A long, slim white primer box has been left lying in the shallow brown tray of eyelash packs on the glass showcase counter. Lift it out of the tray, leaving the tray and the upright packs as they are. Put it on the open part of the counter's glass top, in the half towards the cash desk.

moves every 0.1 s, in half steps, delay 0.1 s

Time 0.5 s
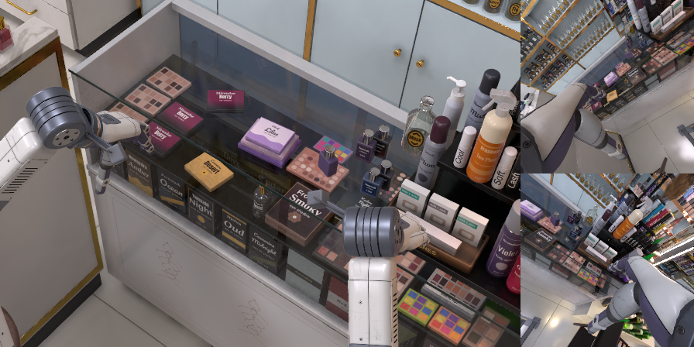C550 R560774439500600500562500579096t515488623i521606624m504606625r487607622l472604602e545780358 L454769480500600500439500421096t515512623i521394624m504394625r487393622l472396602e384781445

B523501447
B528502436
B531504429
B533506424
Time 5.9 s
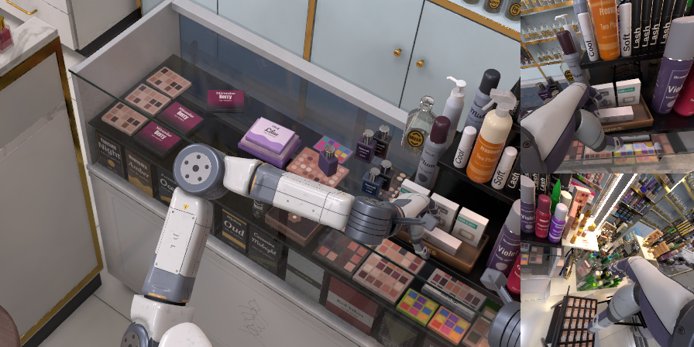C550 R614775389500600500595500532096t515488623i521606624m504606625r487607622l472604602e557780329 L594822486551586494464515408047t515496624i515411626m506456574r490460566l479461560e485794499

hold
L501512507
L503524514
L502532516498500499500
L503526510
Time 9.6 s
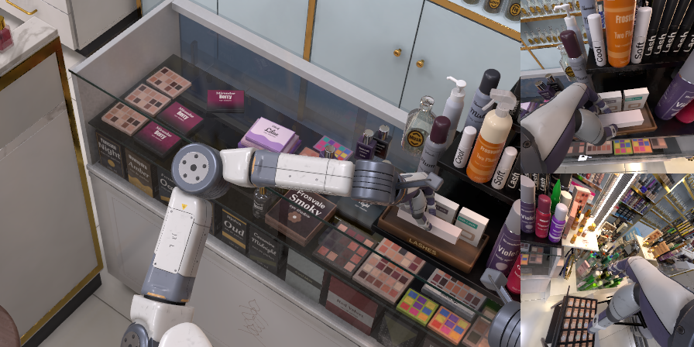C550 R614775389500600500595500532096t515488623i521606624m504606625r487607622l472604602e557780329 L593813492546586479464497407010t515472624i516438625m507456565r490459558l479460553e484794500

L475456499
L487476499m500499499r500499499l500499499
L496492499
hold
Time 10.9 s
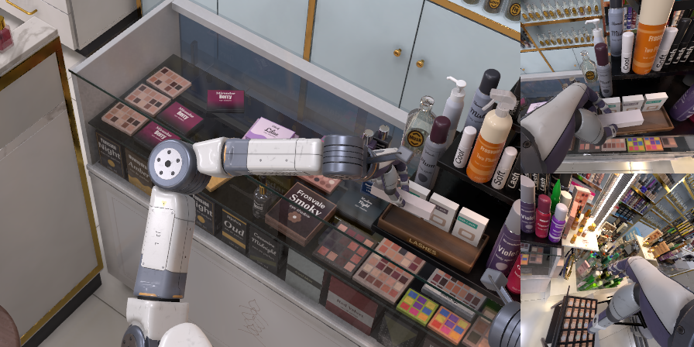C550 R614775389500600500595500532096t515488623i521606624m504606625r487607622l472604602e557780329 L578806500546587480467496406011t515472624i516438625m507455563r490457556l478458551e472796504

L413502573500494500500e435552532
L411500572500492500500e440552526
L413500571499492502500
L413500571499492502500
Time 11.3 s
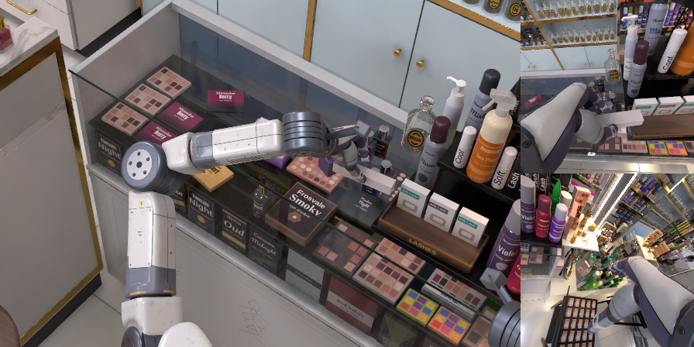C550 R614775390500600500595500532096t515488623i521606624m504606625r487607622l472604602e557780329 L560806515547586482471496404011t515472624i516438625m507455563r490457556l478458551e458806510

L413500573500492500500
L411502572500494500500
L413502573502494501500
L415504574502492501500
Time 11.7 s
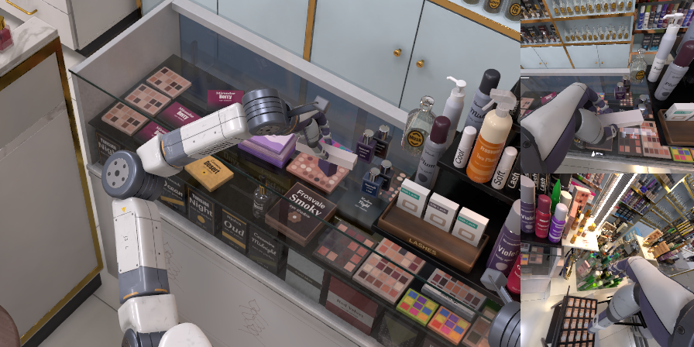C550 R614775389500600500595500532096t515488623i521606624m504606625r487607622l472604602e557780329 L540806531548586484476496403011t515472624i516438625m507455563r490457556l478458551e446819513

L415506574500492500500
L415508574499492502500
L416512576499494502500
L418516575502494501500
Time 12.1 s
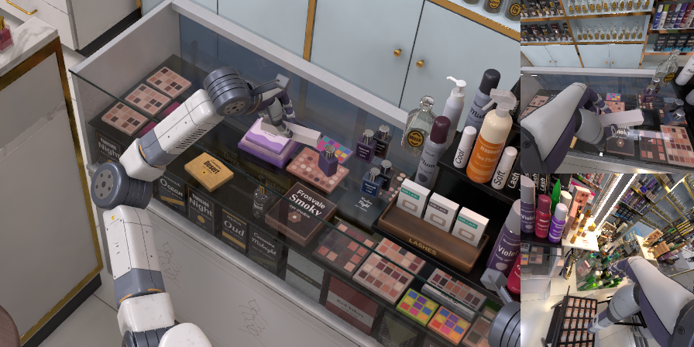C550 R614775389500600500595500532096t515488623i521606624m504606625r487607622l472604602e557780329 L524807545549586487481496402011t515472624i516438625m507455563r490457556l478458551e441826514

L420518576502492501500
L422520576502492501500
L421524578500492500500
L423526579500492500500
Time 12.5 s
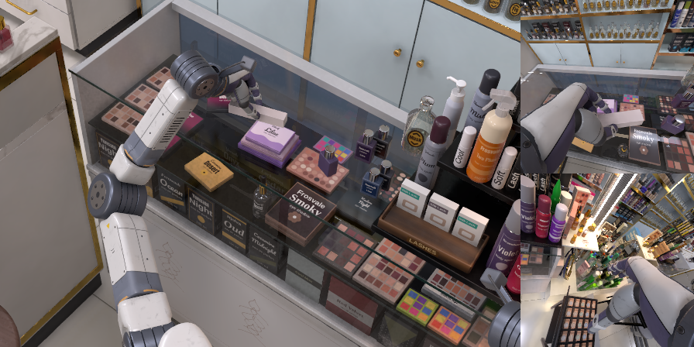C550 R614775389500600500595500532096t515488623i521606624m504606625r487607622l472604602e557780329 L508810560549587490485496401011t515472624i516438625m507455563r490457556l478458551e439835515

L423526579
L423526579502494501500
L424526577502492501500
L424526577501492503500
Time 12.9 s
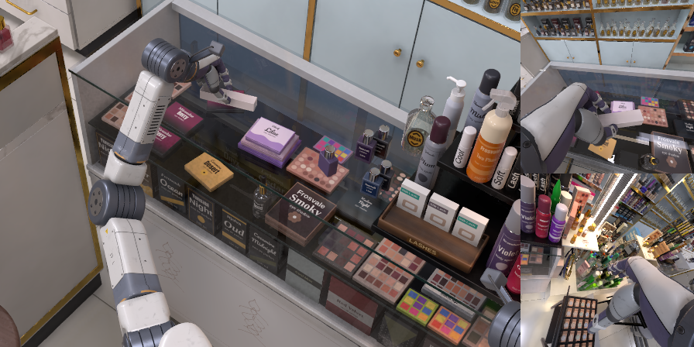C550 R614775389500600500595500532096t515488623i521606624m504606625r487607622l472604602e557780329 L492816577550586491489496401011t515472624i516438625m507455563r490457556l478458551e438840515

L424524577500492500500
L424526577500492500500
L426532576502492501500
L437540565
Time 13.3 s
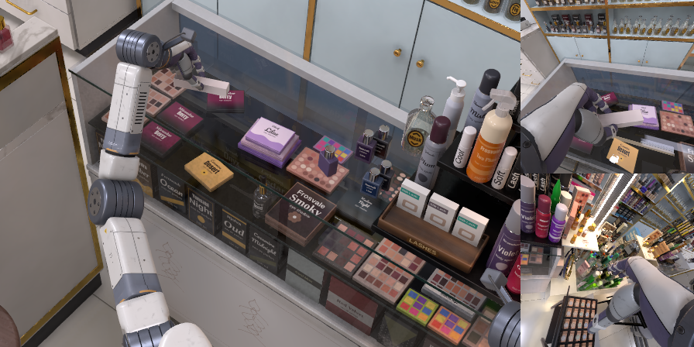C550 R614775389500600500595500532096t515488623i521606624m504606625r487607622l472604602e557780329 L476822592550586493494495400011t515472624i516438625m507455563r490457556l478458551e438837515

L455548547502494501500
L474548528
L488540513
L496530505
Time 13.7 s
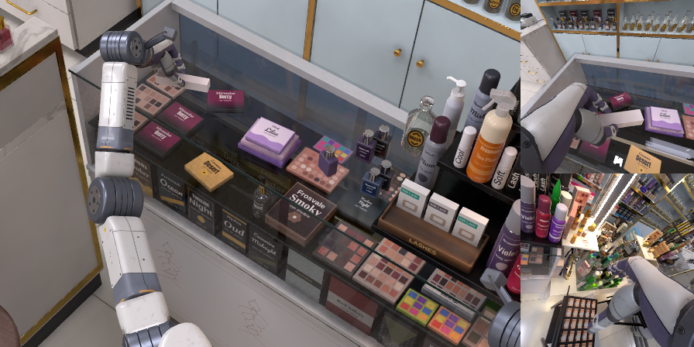C550 R614775389500600500595500532096t515488623i521606624m504606625r487607622l472604602e557780329 L466831603550587495498496400011t515472624i516438625m507455563r490457556l478458551e437837514

L500520500
L500514500
hold
hold
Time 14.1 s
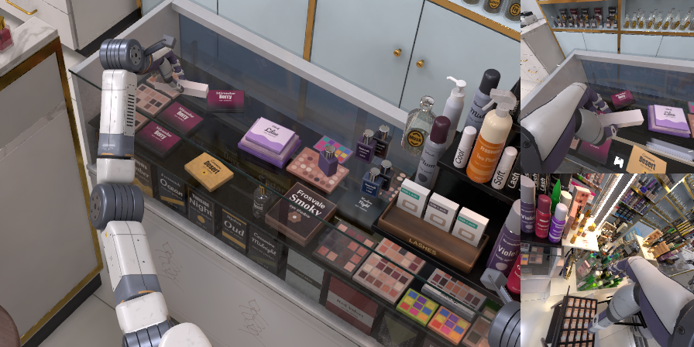C550 R614775389500600500595500532096t515488623i521606624m504606625r487607622l472604602e557780329 L466836603550587496498497400011t515472624i516438625m507455563r490457556l478458551e438842515

hold
Lt501495499i501506498
Lt500499500i500499500
Lt500502500i500498500
Lt500504500i500496500
Lt500511500i500487500m500501503r500501502l500501501
Lt499511500i499487500m500501506r501503503l501502505
Lt499506500i499491500r500501505l500501503
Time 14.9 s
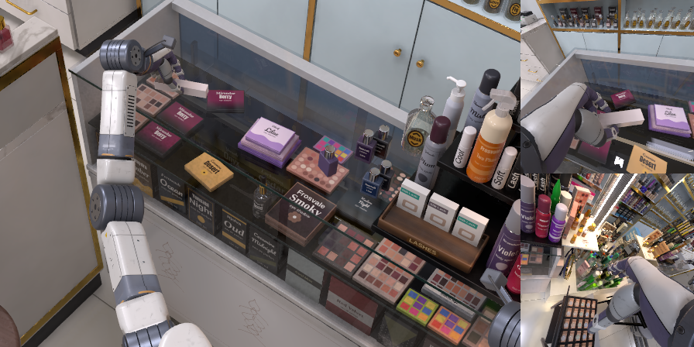C550 R614775389500600500595500532096t515488623i521606624m504606625r487607622l472604602e557780329 L466836603550587496498496400019t516477624i516432625m507456563r490457556l478458551e438842515

Lt499501500i499498500m500500506r500501503l501502505
Lm500500506r500499505l501501504
Lr500501505
Lr500501505
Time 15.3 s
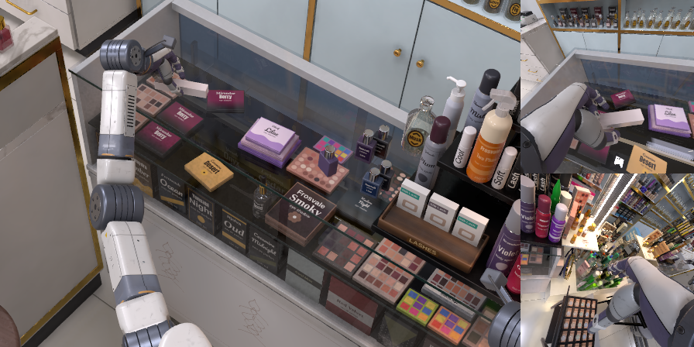C550 R614775389500600500595500532096t515488623i521606624m504606625r487607622l472604602e557780329 L466836603550587496498496400028t515483624i515424625m507456571r490459561l478461557e438842515

Ll500500502
L501492498
L501478496m500500501
L499462491
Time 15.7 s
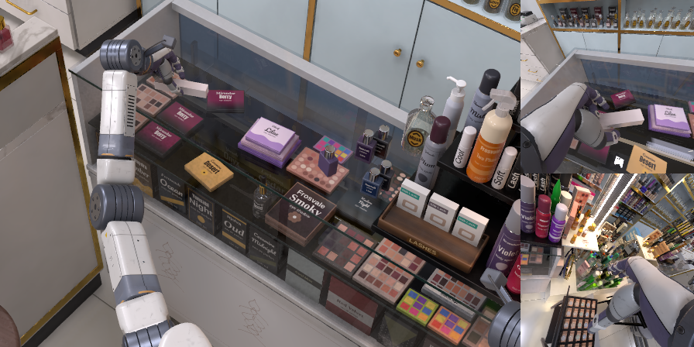C550 R614775389500600500595500532096t515488623i521606624m504606625r487607622l472604602e557780329 L466836603550587496498496400028t515483624i515424625m507456574r490460566l478461559e438842515

L500448485
L499436471
L498430456
L497430447
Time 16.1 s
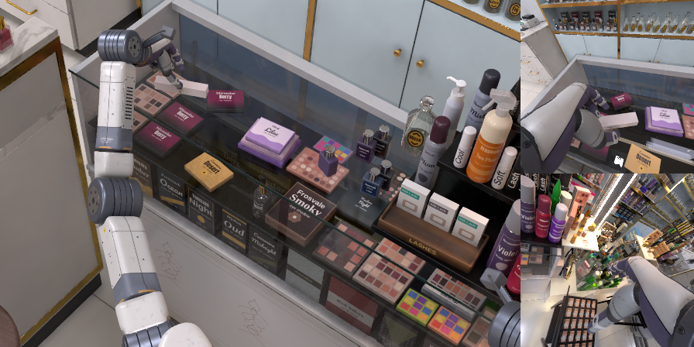C550 R614775389500600500595500532096t515488623i521606624m504606625r487607622l472604602e557780329 L466824599550587496498496400028t515483624i515424625m507456574r490460566l478461560e437835514

L499438444
L499450450
L499462459
L500476474
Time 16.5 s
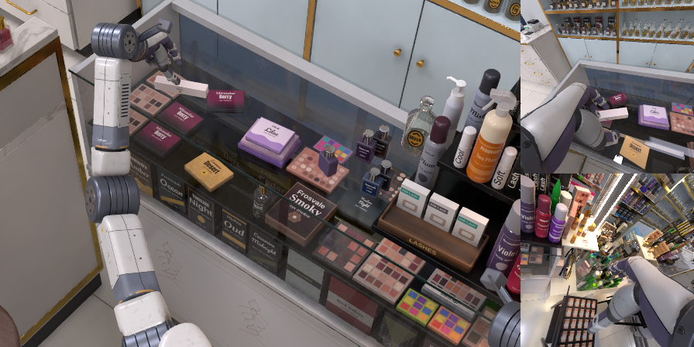C550 R614775389500600500595500532096t515488623i521606624m504606625r487607622l472604602e557780329 L465813589550587496498497400028t515483624i515424625m507456574r490460566l478461560e436834514

L501488487
hold
hold
hold
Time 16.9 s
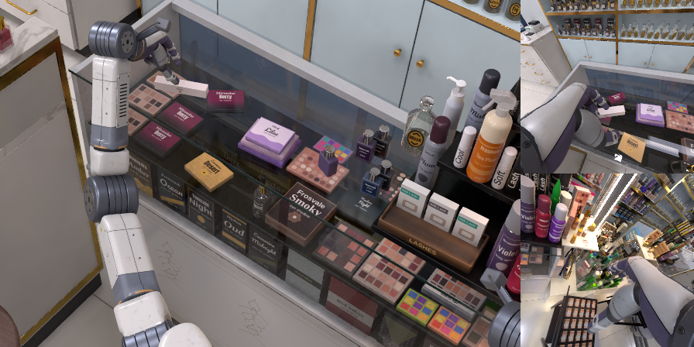C550 R614775389500600500595500532096t515488623i521606624m504606625r487607622l472604602e557780329 L465810586550587496498496400028t515483624i515424625m507456574r490460566l478461560e436833513

hold
hold
hold
hold
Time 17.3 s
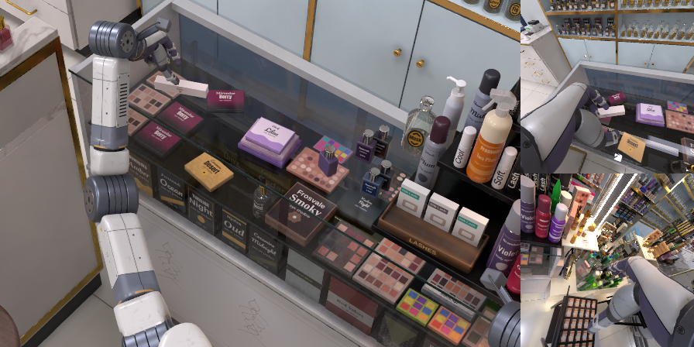C550 R614775389500600500595500532096t515488623i521606624m504606625r487607622l472604602e557780329 L465810586550587496498496400028t515483624i515424625m507456574r490460566l478461560e436832513

hold
hold
hold
hold
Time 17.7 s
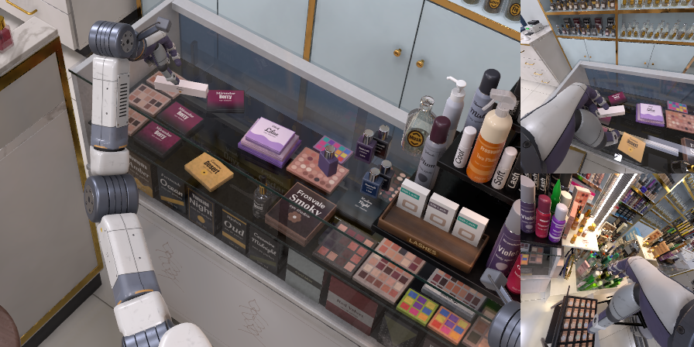C550 R614775389500600500595500532096t515488623i521606624m504606625r487607622l472604602e557780329 L465810586550587496498496400028t515483624i515424625m507456574r490460566l478461560e436832513

done
